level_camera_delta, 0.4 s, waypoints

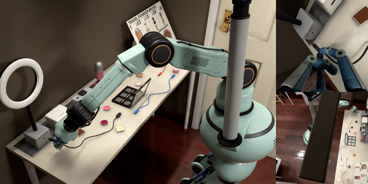R -336 879 829, -53 81 23, 76 58 -30, 13, tips 0 28 100, 7 -3 141, -7 -3 140. Base. Camera 1084, 0 60 80, 100 0 0

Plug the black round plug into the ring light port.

R480523513499513501503t500500500i484498491m516498490 B500500500
